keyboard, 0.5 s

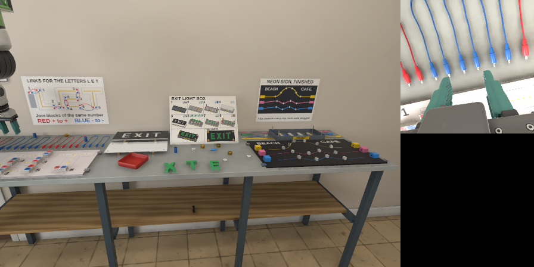R -1004 430 1093, -2 98 17, 100 1 4, 50. Base. Camera 537, 1 36 93, 100 -2 0

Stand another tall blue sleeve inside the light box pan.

> a6 f2 w92
